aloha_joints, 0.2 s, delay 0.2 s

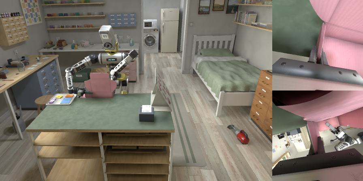R joints 57 55 -77 73 -16 67 -104, 481 -184 883, 5 99 -16, -100 6 5, 2. L joints 113 8 -131 120 -127 61 -57, 423 29 853, 58 -4 -81, -7 -100 0, 9. Torso joints 359. Base. Camera 2218 257 1704, -91 0 -42, 2 100 -3
[1.973, 0.143, -2.282, 2.102, -2.220, 1.059, -0.990, 0.08, 0.987, 0.964, -1.337, 1.281, -0.278, 1.169, -1.815, 0.02, 0.359, 0.000, 0.000, 0.000]

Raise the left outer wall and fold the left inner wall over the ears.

[1.965, 0.140, -2.284, 2.090, -2.212, 1.055, -0.991, 0.05, 0.988, 0.957, -1.345, 1.275, -0.289, 1.171, -1.813, 0.20, 0.358, 0.000, 0.000, 0.000]
